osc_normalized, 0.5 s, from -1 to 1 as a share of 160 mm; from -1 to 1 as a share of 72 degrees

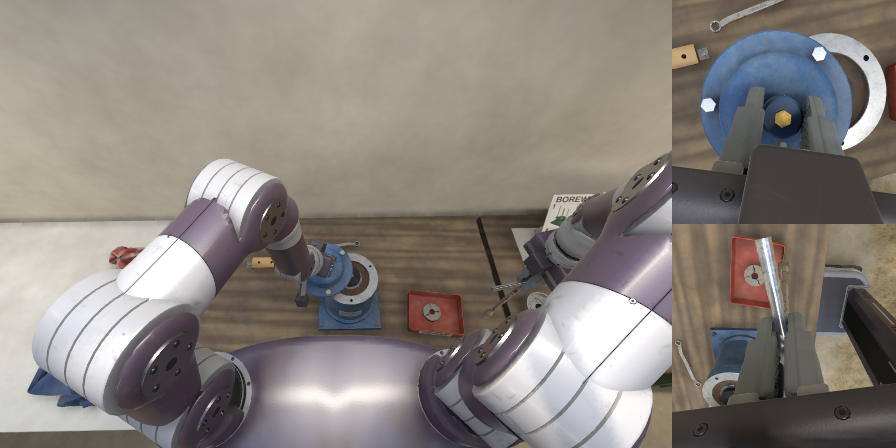R 270 -396 447, 0 0 -100, -98 -21 0, 9. L 396 27 310, 47 -21 -86, -40 -92 0, 31. Base. Camera 14 -3 1060, 55 -1 -84, -1 -100 0

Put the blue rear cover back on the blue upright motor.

[-0.001, -0.003, -0.001, 0.000, 0.000, 0.000, 1.00, -0.002, -0.413, -0.191, 0.001, -0.003, -0.132, 0.56, 0.000, 0.000, 0.000]
